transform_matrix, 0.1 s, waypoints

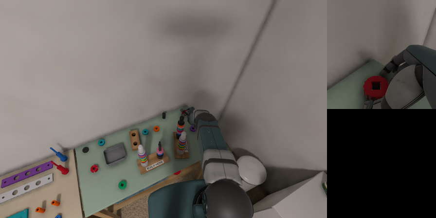R 768 -101 16, 47 39 -79, 64 -77 0, 34, tips 15 13 124, 15 81 125, 6 43 74. Base. Camera 15 164 1033, 62 -8 -78, -12 -99 0
matrix: 0.608 0.638 0.473 0.768 0.501 -0.770 0.395 -0.101 0.616 -0.002 -0.788 0.016; gripper: 0.034; thumb: 0.015 0.013 0.124; index: 0.015 0.081 0.125; middle: 0.006 0.043 0.074
base: 0.000 0.000 0.000

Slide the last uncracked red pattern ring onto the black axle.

matrix: 0.611 0.638 0.468 0.768 0.502 -0.770 0.395 -0.101 0.612 -0.007 -0.791 0.015; gripper: 0.035; index: 0.015 0.081 0.126; middle: 0.006 0.044 0.074
